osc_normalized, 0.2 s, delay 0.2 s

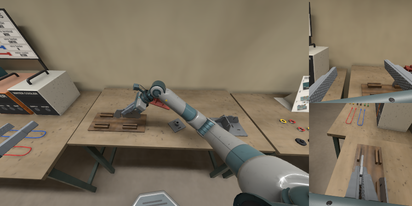R 571 123 177, 11 75 -65, 99 -15 0, 6. L 426 486 299, 97 -22 -7, -20 -95 23, 128. Base. Camera 137 -7 638, 73 -8 -68, -11 -99 0

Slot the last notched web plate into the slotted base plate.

[-0.016, -0.108, 0.010, 0.000, 0.000, 0.000, 1.00, 0.000, 0.002, -0.001, 0.000, 0.000, 0.000, -1.00, 0.000, 0.000, 0.000]
